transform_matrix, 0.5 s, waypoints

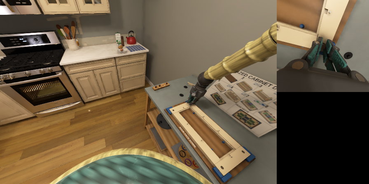R 730 -223 52, 0 0 -100, 75 66 0, 14. Base. Camera 129 26 618, 69 23 -68, 32 -95 0
matrix: -0.664 0.747 0.005 0.730 0.747 0.664 -0.002 -0.223 -0.005 0.002 -1.000 0.052; gripper: 0.014
base: 0.000 0.000 0.000

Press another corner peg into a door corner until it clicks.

matrix: -0.664 0.747 0.003 0.731 0.747 0.664 -0.001 -0.222 -0.003 0.002 -1.000 0.064; gripper: 0.030
